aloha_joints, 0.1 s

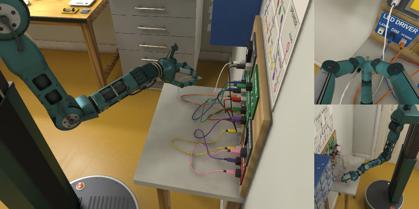R joints -36 1 96 34 -22 82, 531 283 96, 90 14 -42, 5 -97 -22, 0, tips 0 -13 152, 0 0 146, -11 6 152. Torso joints 703. Camera 447 -539 746, -6 72 -69, 100 3 -6
[-0.633, 0.023, 1.679, 0.592, -0.376, 1.432, 0.00, 0.000, -0.013, 0.152, 0.000, 0.000, 0.146, -0.011, 0.006, 0.152, 0.703]

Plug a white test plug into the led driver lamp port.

[-0.623, 0.125, 1.480, 1.074, -0.285, 0.979, 0.00, 0.000, -0.001, 0.146, -0.004, -0.003, 0.144, 0.006, -0.004, 0.142, 0.703]
